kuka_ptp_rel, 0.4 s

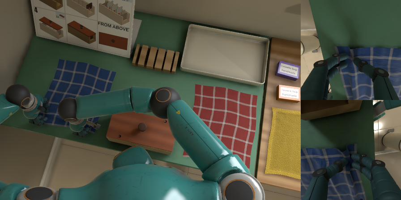R joints 93 -6 -82 68 76 -80 -64, 333 210 16, 1 1 -100, -92 39 -1, 8, tips 0 -16 145, 12 9 145, -12 10 145. L joints 44 82 -49 112 -104 73 19, 389 373 17, 2 1 -100, 92 -39 1, 13, tips 0 15 145, 12 -15 146, -12 -15 146. Torso joints 464. Base. Camera 62 -33 1121, 31 -1 -95, -6 -100 -1

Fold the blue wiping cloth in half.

R: PTP_REL {A1 0.01, A2 -0.16, A3 -0.03, A4 0.26, A5 -0.10, A6 -0.07, A7 0.42}
R: GRIP(10.5)
R: SET_thumb({thumb_x 0.0, thumb_y -2.5, thumb_z 1.2})
R: SET_index({index_x 0.0, index_y 0.9, index_z 0.4})
R: SET_middle({middle_x 0.0, middle_y 1.4, middle_z 0.1})
L: PTP_REL {A1 -0.29, A2 0.36, A3 0.06, A4 0.42, A5 0.00, A6 -0.24, A7 0.13}
L: GRIP(19.0)
L: SET_thumb({thumb_x 0.0, thumb_y 2.6, thumb_z 0.8})
L: SET_index({index_x 0.0, index_y -0.8, index_z 0.9})
L: SET_middle({middle_x 0.0, middle_y -1.2, middle_z 0.7})
